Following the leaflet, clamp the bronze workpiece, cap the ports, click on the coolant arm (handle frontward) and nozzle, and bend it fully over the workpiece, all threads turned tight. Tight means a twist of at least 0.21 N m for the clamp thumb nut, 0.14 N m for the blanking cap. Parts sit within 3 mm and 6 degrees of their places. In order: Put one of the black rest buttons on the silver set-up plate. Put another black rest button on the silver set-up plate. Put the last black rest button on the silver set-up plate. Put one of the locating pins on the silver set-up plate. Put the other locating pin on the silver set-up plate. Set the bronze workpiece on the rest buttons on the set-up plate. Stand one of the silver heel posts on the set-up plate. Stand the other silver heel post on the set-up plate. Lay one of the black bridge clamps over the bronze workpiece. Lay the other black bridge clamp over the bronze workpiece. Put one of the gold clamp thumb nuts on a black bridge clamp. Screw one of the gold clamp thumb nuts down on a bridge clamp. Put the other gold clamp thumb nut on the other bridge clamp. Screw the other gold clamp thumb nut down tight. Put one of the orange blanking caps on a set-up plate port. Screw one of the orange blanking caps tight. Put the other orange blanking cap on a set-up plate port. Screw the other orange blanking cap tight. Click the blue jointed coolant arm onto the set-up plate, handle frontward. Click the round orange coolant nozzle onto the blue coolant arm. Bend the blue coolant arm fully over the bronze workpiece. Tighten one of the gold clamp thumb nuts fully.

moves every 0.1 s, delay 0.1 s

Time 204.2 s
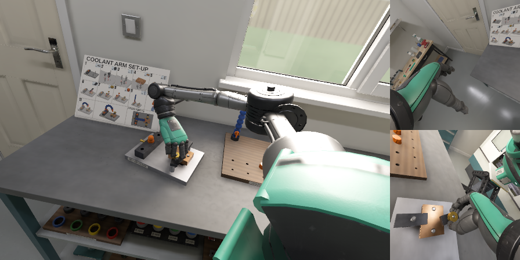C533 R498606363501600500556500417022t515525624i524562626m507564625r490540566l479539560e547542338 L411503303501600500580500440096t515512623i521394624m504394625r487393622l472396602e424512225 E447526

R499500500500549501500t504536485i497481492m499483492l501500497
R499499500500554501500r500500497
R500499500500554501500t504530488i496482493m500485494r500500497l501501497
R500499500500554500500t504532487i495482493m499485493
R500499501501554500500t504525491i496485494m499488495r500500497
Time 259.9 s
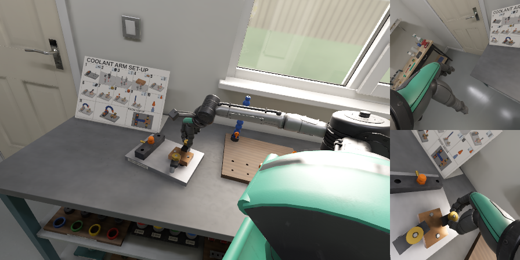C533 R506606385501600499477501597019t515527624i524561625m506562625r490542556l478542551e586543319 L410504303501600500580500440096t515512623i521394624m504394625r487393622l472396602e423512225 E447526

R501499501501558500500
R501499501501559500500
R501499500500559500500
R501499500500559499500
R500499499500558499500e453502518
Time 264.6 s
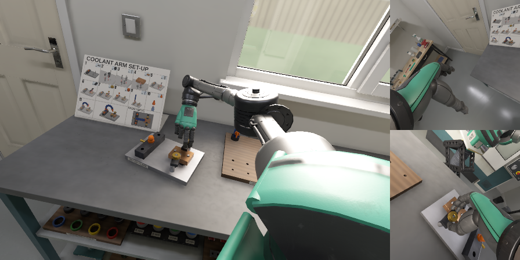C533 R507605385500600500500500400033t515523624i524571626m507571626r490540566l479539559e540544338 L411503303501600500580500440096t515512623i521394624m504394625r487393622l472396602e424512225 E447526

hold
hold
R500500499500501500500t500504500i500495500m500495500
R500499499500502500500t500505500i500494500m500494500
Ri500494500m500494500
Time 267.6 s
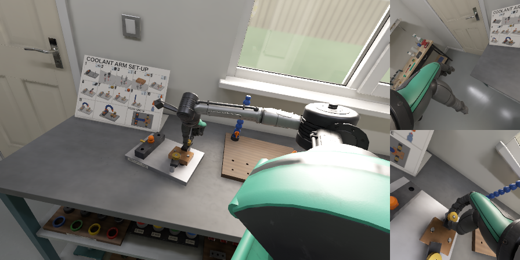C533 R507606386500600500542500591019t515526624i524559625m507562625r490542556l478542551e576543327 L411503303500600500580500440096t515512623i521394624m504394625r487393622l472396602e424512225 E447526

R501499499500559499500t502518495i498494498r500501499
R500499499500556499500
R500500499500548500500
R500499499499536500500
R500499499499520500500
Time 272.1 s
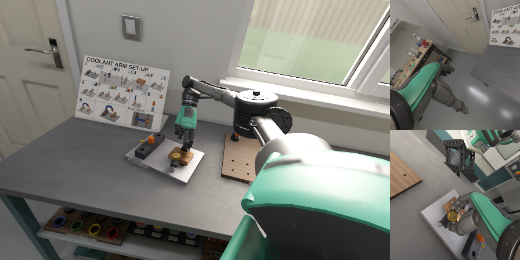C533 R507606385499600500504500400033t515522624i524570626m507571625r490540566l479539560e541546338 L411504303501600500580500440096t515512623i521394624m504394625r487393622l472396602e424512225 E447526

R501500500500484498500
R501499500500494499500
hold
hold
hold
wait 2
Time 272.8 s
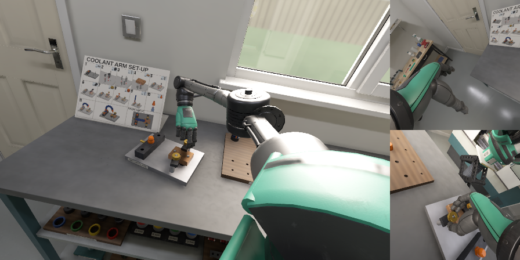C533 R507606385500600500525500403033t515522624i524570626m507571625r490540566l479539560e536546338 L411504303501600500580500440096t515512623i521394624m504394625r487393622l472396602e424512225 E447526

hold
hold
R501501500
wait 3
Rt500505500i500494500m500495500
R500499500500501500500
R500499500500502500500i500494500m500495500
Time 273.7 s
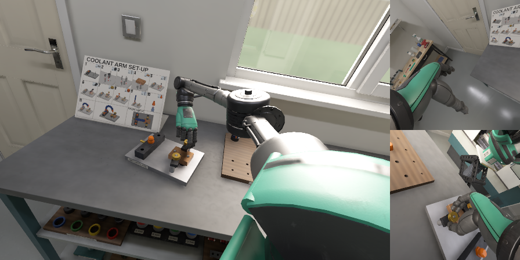C533 R507606385500600500525500403029t515525624i524568626m507569625r490540566l479539560e536546338 L411504303501600500580500440096t515512623i521394624m504394625r487393622l472396602e424512225 E447526

R500499500500502500500t500504500i500494500m500495500
Rt500499500i500494500m500495500
R500500500500504500500i500494500m500495500
R500500500500514500500t501507499i499496499m499497499
R500500500501527500500t502522494i498490496m499491496r500501498l500501498e513498501
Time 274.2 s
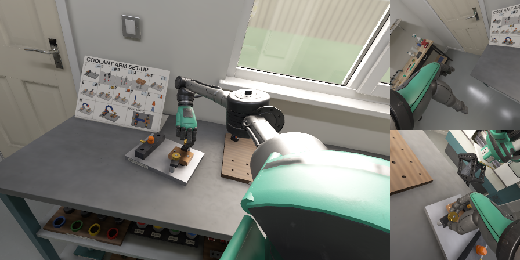C533 R507606385501600499520499402022t515525624i525561626m507563626r490540566l479539560e536546339 L411504303501600500580500440096t515512623i521394624m504394625r487393622l472396602e424512225 E447526

R499500501501540500500t504534487i497485493m499485492r500500497l501500497
R499500500500549501500t504535485i497482492m499483491
R499500500500554501500t504535485i496481492m499481491r500500497l501500497
R499499501501555501500r500500497
R499499501501555500500l500500498
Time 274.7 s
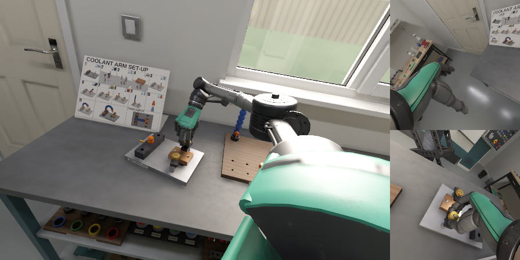C533 R507606385501600500446500416017t515530624i525560625m507563625r490540562l479539556e550546337 L411504303501600500580500439096t515512623i521394624m504394625r487393622l472396602e423512225 E447526

R499499502501555501500r500500497l500500498
R500499503501555501500
R500499503501555501500r500501497l500501498
R500499503501555501500e541498473
R500499504502553501500
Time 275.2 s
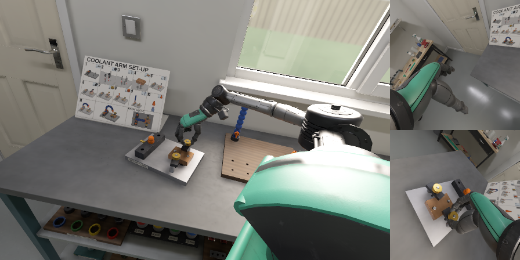C533 R507606385501600499400501495017t516529624i524560625m507563625r491540558l479540553e577544327 L411504303501600500580500440096t515512623i521394624m504394625r487393622l472396602e424512225 E447526

R501499504502549501500t503534485r499501499l500501499
R501499504502546500500e516496486
R501499504501544500500e509499492
R502499504501543500500t505535485i496483493r500501499l500501499
R502499505502542500500
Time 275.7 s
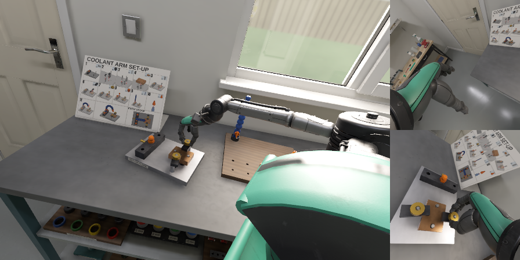C533 R506606385500600498428501570017t511529624i524558625m508564625r490541557l478541552e588543318 L411504303501600500580500440096t515512623i521394624m504394625r487393622l472396602e424512225 E447526

R503499505502540499500t510536485i497485494r500502499
R504499505502537499500
R504498505501527499500t515536485i497487495m497479490
R504498505
Rt519535485
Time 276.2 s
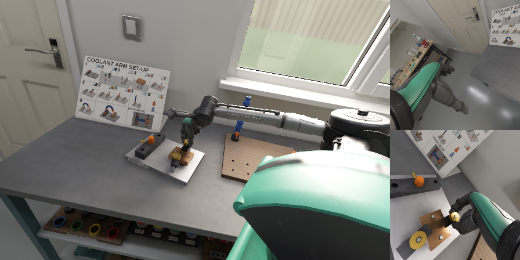C533 R506606385499600499477501597014t505530623i525555624m506563625r490543556l478542551e586542320 L411504303501600500580500440096t515512623i521394624m504394625r487393622l472396602e424512225 E447526

hold
Rt520536484i496488494
R505498505501504499500
R505498504501511499500
R505498504501519498500t519537483i496486494m501482491
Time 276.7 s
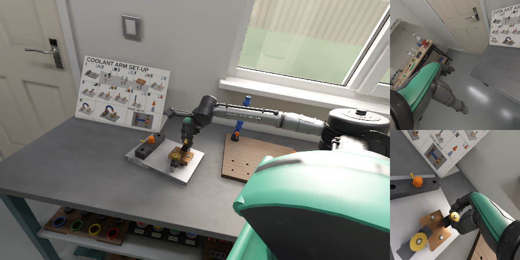C533 R506606385499600499480501598015t507529623i525556625m505563625r490543556l478542551e585542320 L411504303501600500580500440096t515512623i521394624m504394625r487393622l472396602e424512225 E447526

R504499504501522498500
R504498504501521499500t520537483i496485493m500481490
R504498504501513499500
Rt522537483m498480490
R505498504500503499500
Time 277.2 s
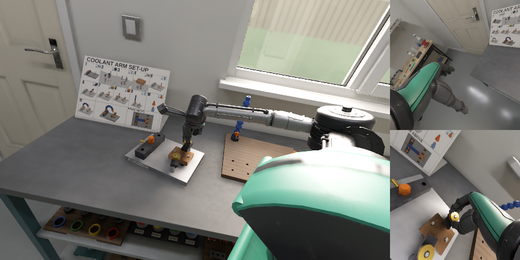C533 R506606385499600500506500600015t506529623i525556624m506563625r490543556l478542551e581543324 L411504303501600500580500440096t515512623i521394624m504394625r487393622l472396602e424512225 E447526

Rt523537482
hold
hold
R504498503501508499500
R504498503501516499500
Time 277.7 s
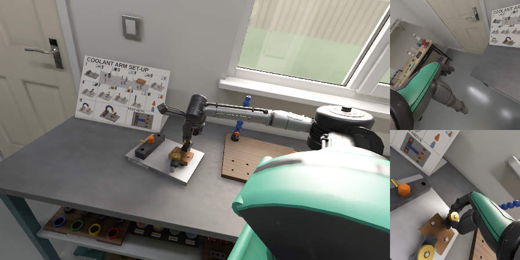C533 R506606385499600499507501600015t507529623i525556624m507563625r490543556l478542551e581543324 L411504303501600500580500440096t515512623i521394624m504394625r487393622l472396602e424512225 E447526

R504499504501521499500
R504498503500523499500i495484493m498479489
R504498503500518499500
hold
R506499502t511534484m505481491
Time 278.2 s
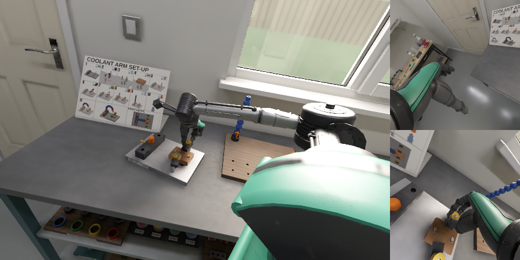C533 R506606386499600500536501593000t527542620i525551623m499561624r490543556l478542551e575544327 L411504303501600500580500440096t515512623i521394624m504394625r487393622l472396602e424512224 E447526

Rt491518492m505486494
R501497496500501499500
Ri496486494m501489495
Rt489514493i496485494m501488494
R499499496500499499500t492512494i496485494m501488494
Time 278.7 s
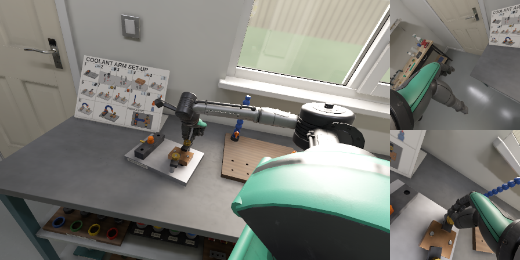C533 R507606387500600500538500592000t531552616i524554624m505554623r490543556l478542551e575544327 L411504303501600500580500440096t515512623i521394624m504394625r487393622l472396602e424512224 E447526

Rt491500501i499496498m500498498r500498502l501499502
R497499495500498499500t489478507i501513501m499512502r500499504l501499503
R497499495500497499500t489465508i502522501m499520502r500498509l500499505
Rt489464508m500523502l500499504
R500499495499497499500t485458508m499514501r500499505
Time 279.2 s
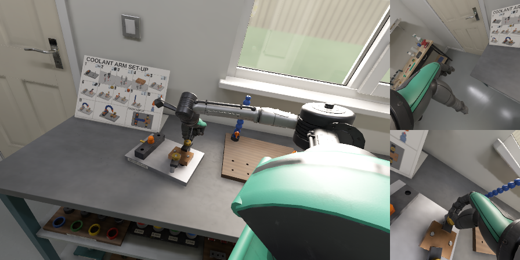C533 R507606387500600501537499593003t528550617i524569626m507568625r490541562l478541555e575544327 L411504303501600500580500439096t515512623i521394624m504394625r487393622l472396602e424512224 E447526

R499497492t483453506m499505500r500500502l500500502
R499490491t480449505r500500501l500500502
R501482489499497499500t478445503
R507476489500494499500t477450501
R515478495501491500500t495495500
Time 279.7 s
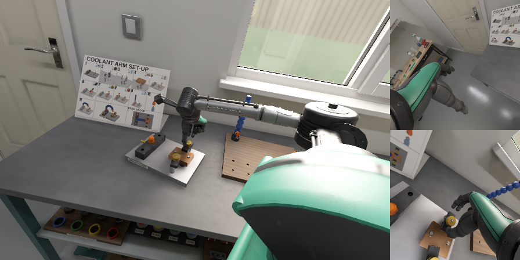C533 R507602386500600500534500594060t509501623i524576626m506577625r490541566l478540558e576543327 L411504303501600500580499440096t515512623i521394624m504394625r487393622l472396602e424512225 E447526

R521489499500486500500t507518502l501499501
R526498499499483499500t510523503e530499476
R529502497499481499500e532501471
R530502495500480500500t503507500e531499468
R531502495500480500500
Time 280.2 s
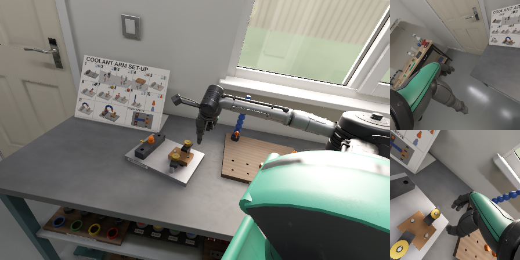C533 R519598385501600499508501600046t514515624i524576626m506577625r490541566l479539559e588542317 L411504303501600500580500439096t515512623i521394624m504394625r487393622l472396602e424512224 E447526

R531503496500480500500
R531504497500480500500
R531505497500480500500
R531504496500480500500
R531503496500480501500e513500474
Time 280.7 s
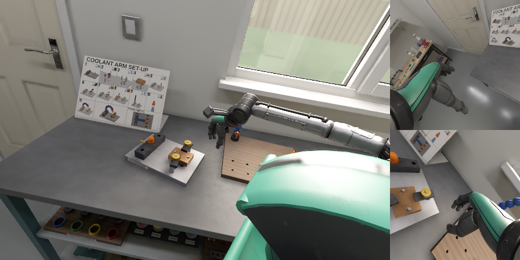C533 R534600383501600500473500596044t515517624i524576626m506577625r490541566l479539559e600540301 L411504303501600500580500440096t515512623i521394624m504394625r487393622l472396602e423512225 E447526

R532504495500480500500e511503476
R531504496500480500500e509505479
R531504496499480500500e506506485
R531504496499480500500e505510487
R531504496500479500500
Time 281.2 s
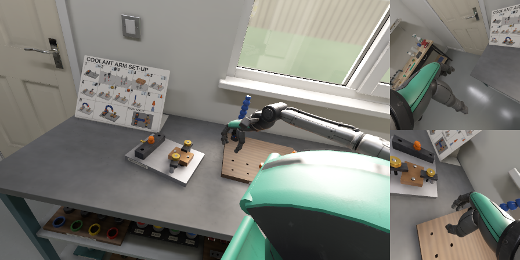C533 R550602381500600500442500581044t515517624i524576626m506577625r490541566l479539559e605541290 L411504303501600500580500439096t515512623i521394624m504394625r487393622l472396602e424512225 E447526

R530504495500479500500
R530504496500480500500
R530504496500480500500
R531504496500480500500
R531504495499479499500
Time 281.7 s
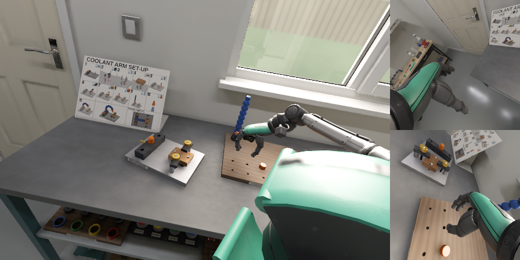C533 R565604379500600500417499556044t515517624i524576626m506577625r490541566l479539559e606548287 L411504303501600500580500440096t515512623i521394624m504394625r487393622l472396602e424512225 E447526

R530504496499479499500
R530504496500480499500
R529504496500481500500
R526504496500483500500
R520502497500487500500
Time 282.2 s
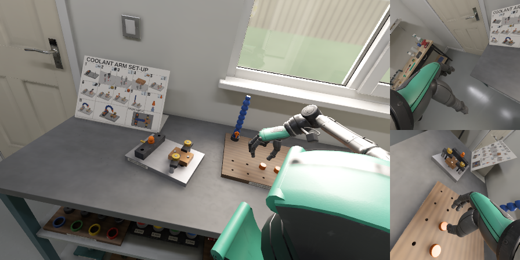C533 R580607377500600500403500524044t515517624i524576626m506577625r490541566l479539559e604551291 L411504303501600500580500440096t515512623i521394624m504394625r487393622l472396602e423512225 E447526

R513501498499491499500
R507500499
R502500500500498499500
R501500500
R500500500500500500500
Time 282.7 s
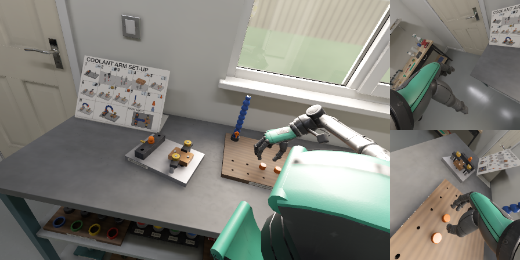C533 R585607376500600500401500513044t515517624i524576626m506577625r490541566l479539559e603551295 L411504303501600500580500440096t515512623i521394624m504394625r487393622l472396602e424512225 E447526

hold
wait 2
R500505499t500503500i500495500m500497500
R499510499500500501500t500504500i500494500m500495500
R499515499t500504500i500494500
R499516500t500504500i500494500m500495500
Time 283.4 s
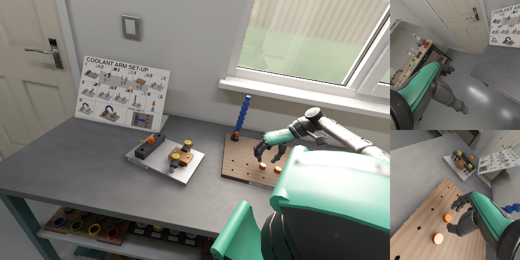C533 R585610376499600500401500513037t515520624i524571626m506573625r490541566l479539559e603552295 L411504303501600500580500440096t515512623i521394624m504394625r487393622l472396602e424512225 E447526

R500515500t500504500i500494500m500496500
R500513500t500504500i500494500m500496500
R500509499t500504500i500494500m500496500
R500506500t500504500i500494500m500496500
Rt500504500i500494500m500496500
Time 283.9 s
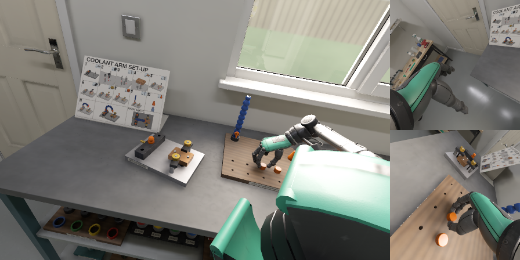C533 R585617376499600500401499513025t515525624i524563626m506567625r490541566l479539559e602554296 L411504303501600500580500440096t515512623i521394624m504394625r487393622l472396602e423512225 E447526

Rt500504500i499493499m500496500
Rt500499500i499499499m500496500
Rm500495500
Rm500495500
Rt501507499i500496499m500500499
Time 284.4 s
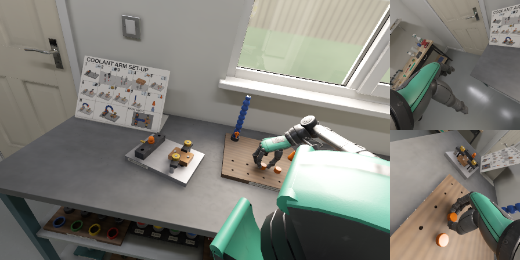C533 R585617376499600500401499513021t515525625i524560625m506562625r490541566l479539559e602554296 L411504303501600500580500440096t515512623i521394624m504394625r487393622l472396602e424512225 E447526

Rt501511498i499493499m500498498r500500498l500500498
Rt501512498m500497498r500500497
Rt500509498l501500497
Rr500500497
Rr500500497l501501498
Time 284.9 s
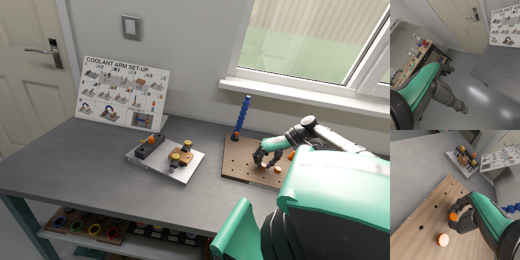C533 R585617376499600500401499513018t515528624i524560626m506562625r490540563l479539557e602554296 L411504303501600500580500440096t515512623i521394624m504394625r487393622l472396602e424512225 E447526

R500496500t501508498l500500498
R500488500r500500497l500500498
R500477500
R500468500r500501497l500501498
R494465499500498500500
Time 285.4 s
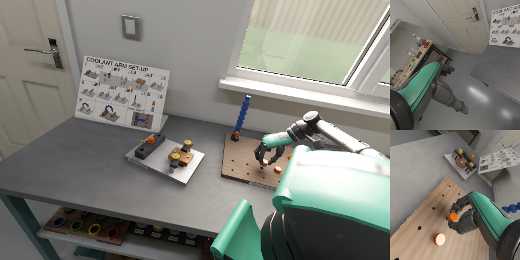C533 R585611376499600500401499513018t515527624i524559626m506562625r490540559l479539554e602553295 L411504303501600500580500440096t515512623i521394624m504394625r487393622l472396602e423512225 E447526

R482466499500495500500
R468473500500491500500t502511498i499493498r499501498l500501499
R456482500500488500500i499493497l500501499
R449491500500486501500l500501499
R445496500500484501500r500501499l500501499
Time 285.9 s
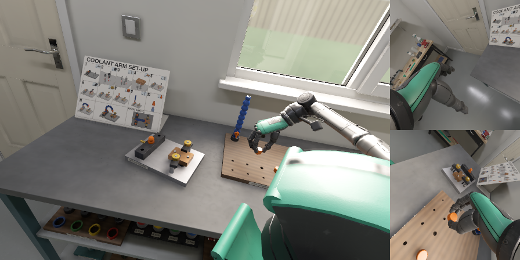C533 R571598376500600500400500500018t515527625i524559626m506562625r490542557l478541552e602549297 L411504303500600500580500440096t515512623i521394624m504394625r487393622l472396602e423512225 E447526

R444498500500484500500t502511497e488501521
R443499499500484500500
R442499499500484500500
R442499499500484501500
R442500499500484501500t502512497i498492497m500496498r500501500
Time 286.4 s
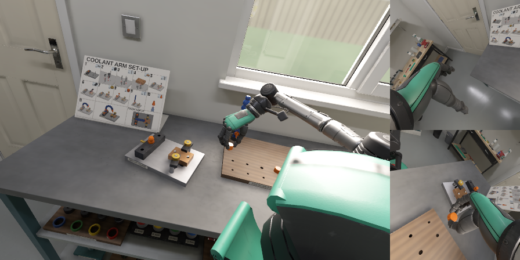C533 R542597375500600500404500472018t515528624i524559625m506562625r490542556l478542551e596548308 L411504303500600500580500440096t515512623i521394624m504394625r487393622l472396602e424512225 E447526

R443500499500484501500
R443500500500484500500
R443499499500484500500i498492498
R443499499500484500500
R443499499501484501500
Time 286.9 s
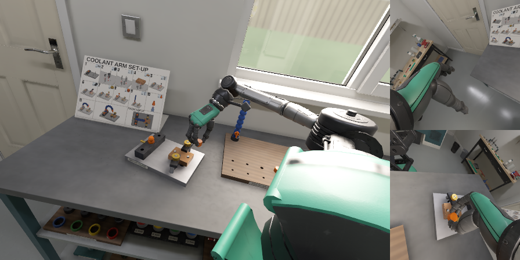C533 R513597375500600499416499446018t515528624i524559626m507562625r490543556l478542551e581544323 L411504303500600500580500440096t515512623i521394624m504394625r487393622l472396602e424512225 E447526

R442500499501484501500
R442500499501484501500
R443500499500484500500e446493519
R445500499500484500500e442493515
R448502499501485500500
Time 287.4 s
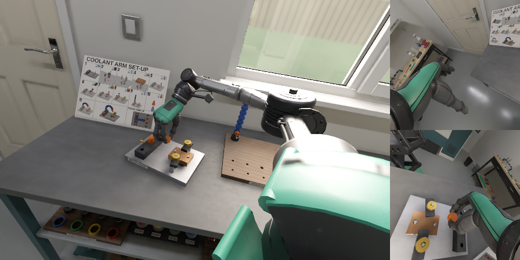C533 R485597375499600499434499425018t515528624i524559626m507562625r490543556l478542551e557541335 L411503303500600500580500440096t515512623i521394624m504394625r487393622l472396602e424512225 E447526

R452506499501487501500
R464511499501490500500
R478514499501494500500
R490513499501497500500
R497508500
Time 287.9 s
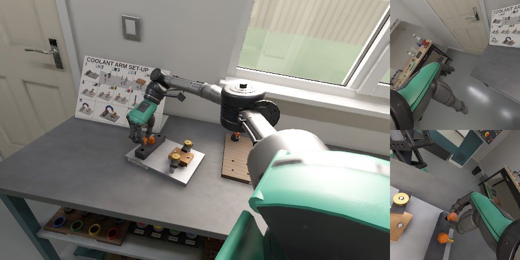C533 R466602374500600500449500414018t515528624i524559626m507562625r490543556l478542551e532542338 L410504303501600500580500440096t515512623i521394624m504394625r487393622l472396602e424512225 E447526

R500502500500500501500
Ri499491497m499497500
hold
hold
hold
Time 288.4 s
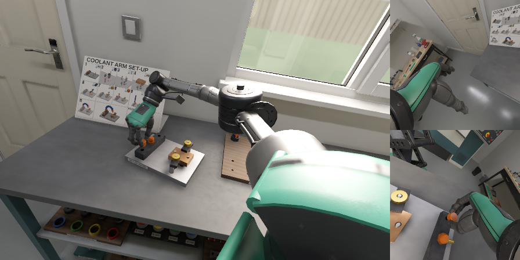C533 R466603374499600500449499414018t515528624i525559626m506562626r490543556l478542551e531543338 L411504303501600500580500440096t515512623i521394624m504394625r487393622l472396602e423512225 E447526

hold
R500502499500500499500
R500504498
R499506498
R500506499501500499500
R500505499
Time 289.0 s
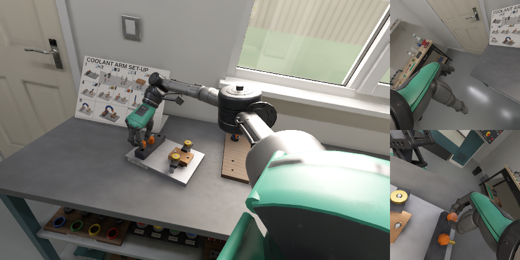C533 R465605374500600500449500414018t515528624i525559626m506562626r490543556l478542551e530544338 L411504303501600500580500440096t515512623i521394624m504394625r487393622l472396602e423512225 E447526

R500504499
R500504500
R500503500
R500502500
R500502500
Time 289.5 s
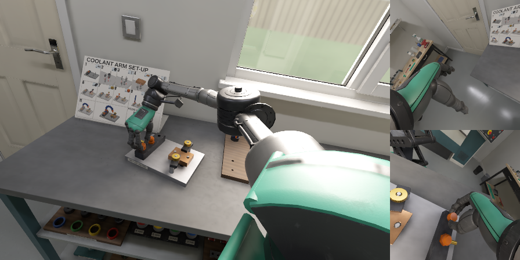C533 R465607374501600501449501414017t514528624i525559626m506562626r490543556l478542551e530545338 L411504303501600500580500440096t515512623i521394624m504394625r487393622l472396602e423512225 E447526

Rt504512497i497491496
hold
hold
R500499500500513500500t503514496i498489496m500496498
R500499500500524500500e530494501
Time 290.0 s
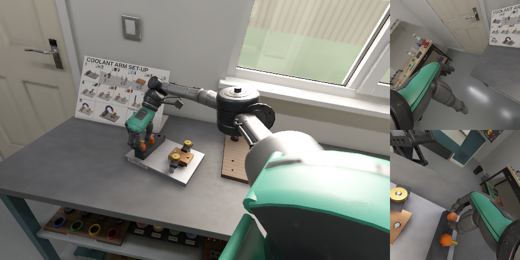C533 R465608374500600501449501414018t515528624i524559625m506562626r490543556l478542551e530545338 L411504303501600500580500440096t515512623i521394624m504394625r487393622l472396602e423512225 E447526

R500499500500527501500t502515496
R500499500500522501500
R500499501500519500500
R500499501500518500500
R500499501500518500500
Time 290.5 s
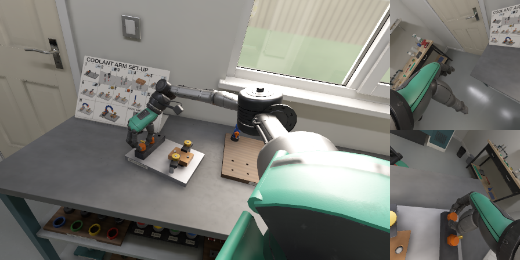C533 R465608374501600501421501439017t514528624i524559625m506562625r490543556l478542551e543543338 L411504303501600500580500439096t515512623i521394624m504394625r487393622l472396602e423512225 E447526

R500499501500518501500
R500499501500518500500
R500499501500518500500
R500499501501519500500
R500499501501519500500e516496496
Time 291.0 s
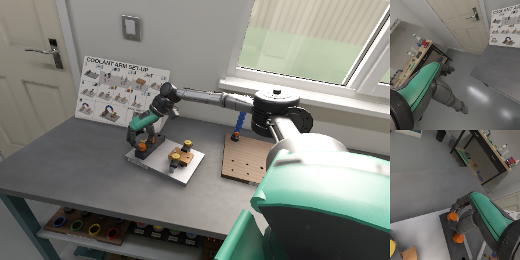C533 R465608374501600500406501467017t515528624i524559626m506562625r490543556l478542551e551543337 L411504303501600500580500440096t515512623i521394624m504394625r487393622l472396602e424512225 E447526

R500499501500518500500
R500499501500518500500
R500499501501518500500
R500499501501518500500
R500499501500518500500
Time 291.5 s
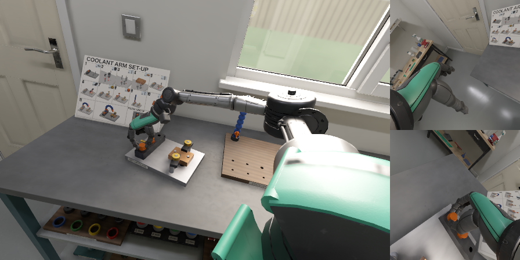C533 R465608374501600500400501498017t515528624i524559626m506562625r490543556l478542551e558541335 L411504303501600500580500440096t515512623i521394624m504394625r487393622l472396602e424512225 E447526

R500499502500518500500
R500499502500518500500
R500499502501518500500
R501499501501518500500
R501499501500518500500
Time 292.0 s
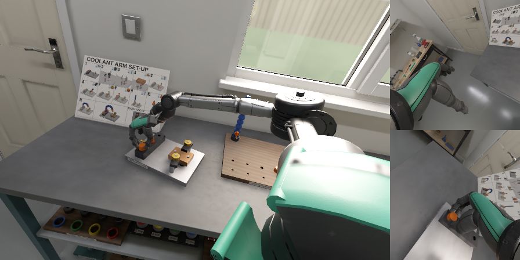C533 R465608374501600500404501529017t516528624i524559626m506562625r490543556l478542551e562541334 L411504303501600500580500439096t515512623i521394624m504394625r487393622l472396602e424512225 E447526

R500499502500519500500e501496500
R500499502500519499500
R500499501501518499500
R500499502501518500500
R500498502500518500500
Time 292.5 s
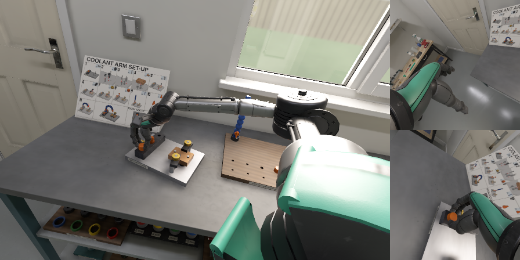C533 R465608374501600499419501558017t516528624i524559625m506561625r490543556l478542551e562541334 L411504303501600500580500440096t515512623i521394624m504394625r487393622l472396602e424512225 E447526

R501498502500519500500
R501499501500519499500
R501499501501518499500
R500498501501518499500
R500498501500517500500
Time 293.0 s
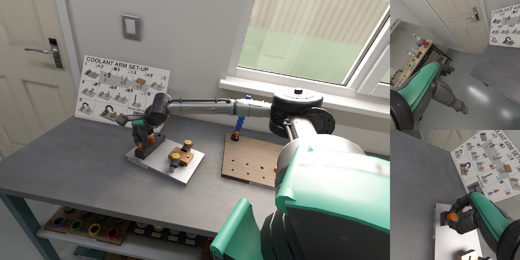C533 R465608374501600499441501581017t515528624i524559625m506561625r490543556l478542551e560540335 L411504303501600500580500440096t515512623i521394624m504394625r487393622l472396602e424512225 E447526

R501498501500512500500
hold
hold
hold
R500499501500507499500
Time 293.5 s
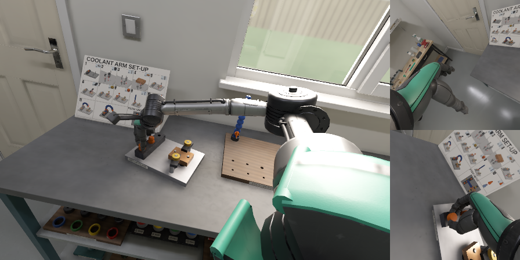C533 R465608374500600499455501589017t515528624i524558625m506561625r490543556l478542551e558540335 L411504303501600500580500440096t515512623i521394624m504394625r487393622l472396602e424512225 E447526

R500499501500514499500e489494503
R501498501500518499500
R501498501500518500500
R501499501500518500500
R501498501500518499500
